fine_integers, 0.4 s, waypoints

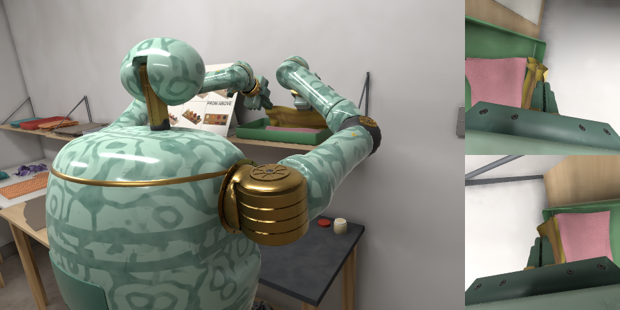R 665 -58 454, 82 -1 -58, -58 1 -82, 2. L 664 132 453, 82 0 -58, 58 0 82, 2. Base. Camera -308 -470 613, 74 61 -28, 61 -79 -9
66509,-5758,45374,-16361,16556,-8588,219,66431,13209,45316,16499,16480,8565,216,0,0,0

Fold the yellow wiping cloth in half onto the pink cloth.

64522,-5615,43652,-16948,17160,-7918,0,64439,13211,43649,17122,17069,7946,0,-1,-22,0
